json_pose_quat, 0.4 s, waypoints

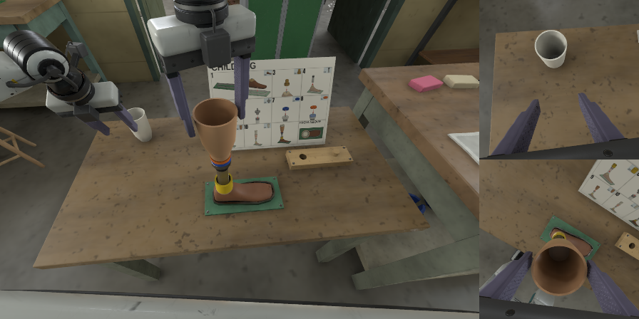R 430 59 325, 0 0 -100, 51 -86 0, 92. L 547 363 179, 34 8 -94, 23 -97 0, 67. Base. Head 2 53. Camera 144 3 577, 61 2 -79, 4 -100 0
{"right": {"position": [0.430, 0.059, 0.325], "rotation": [0.001, 0.965, 0.262, -0.001], "gripper": 0.092}, "left": {"position": [0.547, 0.363, 0.179], "rotation": [0.020, -0.977, -0.115, -0.177], "gripper": 0.067}, "base": [0.000, 0.000, 0.000], "head": [0.040, 0.918]}

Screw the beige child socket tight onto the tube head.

{"right": {"rotation": [0.001, 0.763, 0.647, 0.000]}, "left": {"position": [0.547, 0.362, 0.179]}, "head": [0.040, 0.917]}
